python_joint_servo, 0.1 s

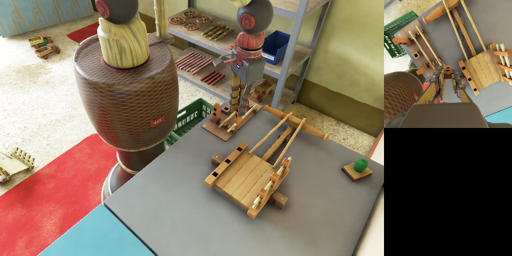R joints -19 3 33 110 1 34 -56, 453 149 153, 0 1 -100, 96 -27 0, 16. Torso joints 256. Base. Camera 856 -344 689, -56 43 -71, 61 79 0
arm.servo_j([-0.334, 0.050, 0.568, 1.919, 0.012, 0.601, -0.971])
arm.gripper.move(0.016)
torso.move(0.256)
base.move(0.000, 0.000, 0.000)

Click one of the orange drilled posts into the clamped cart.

arm.servo_j([-0.291, 0.085, 0.561, 1.877, -0.002, 0.612, -1.176])
arm.gripper.move(0.000)
